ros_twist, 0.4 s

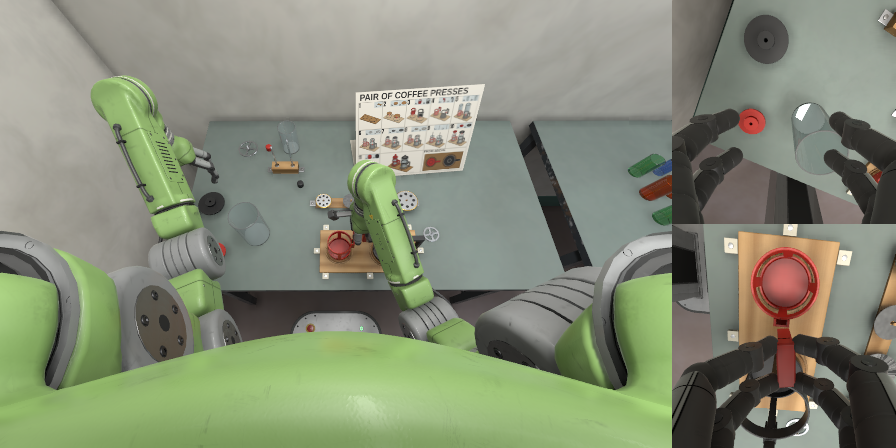R 374 -70 161, -1 0 -100, 99 13 -1, 9, tips 18 -11 145, 18 14 145, -18 14 146, -18 -11 146. L 482 378 259, 0 0 -100, 45 -89 0, 73, tips 18 44 147, 18 -44 147, -18 -44 146, -18 44 147. Base. Head 0 66. Camera 92 1 852, 41 0 -91, 0 -100 0

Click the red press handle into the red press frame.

right_twist: {linear: {x: -0.012, y: -0.007, z: -0.008}, angular: {x: 0.00, y: -0.03, z: -0.21}}
right_gripper: {position: 0.000}
right_thumb: {thumb_x: 0.000, thumb_y: 0.000, thumb_z: 0.000}
right_index: {index_x: 0.000, index_y: 0.000, index_z: 0.000}
right_middle: {middle_x: 0.000, middle_y: 0.000, middle_z: 0.000}
right_ring: {ring_x: 0.000, ring_y: 0.000, ring_z: 0.000}
left_twist: {linear: {x: 0.000, y: 0.000, z: 0.000}, angular: {x: 0.00, y: 0.00, z: 0.00}}
left_gripper: {position: 0.073}
left_thumb: {thumb_x: 0.000, thumb_y: 0.000, thumb_z: 0.000}
left_index: {index_x: 0.000, index_y: 0.000, index_z: 0.000}
left_middle: {middle_x: 0.000, middle_y: 0.000, middle_z: 0.000}
left_ring: {ring_x: 0.000, ring_y: 0.000, ring_z: 0.000}
cmd_vel: {linear: {x: 0.000, y: 0.000}, angular: {z: 0.000}}
head: {pan: 0.00, tilt: 0.00}
